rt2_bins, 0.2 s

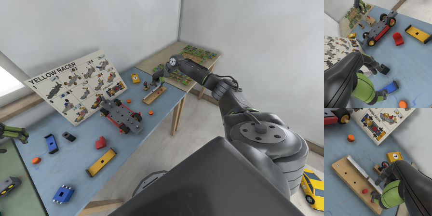R 601 -330 87, 1 0 -100, 81 58 1, 7, tips 16 31 123, 16 62 124, 6 44 72, -10 40 64, -21 39 58. L 502 356 179, 1 1 -100, -20 98 1, 45, tips 15 -17 124, 23 -77 126, 6 -77 125, -10 -40 66, -21 -39 60. Base. Camera 87 -39 583, 53 -33 -78, -53 -85 0

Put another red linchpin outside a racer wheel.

0 127 129 112 128 126 128 222 127 123 129 127 133 129 128 128 130 128 128 130 128 128 130 128 128 128 128 128 128 136 128 128 128 128 128 128 128 128 128 128 128 128 128 128 128 128 128 128
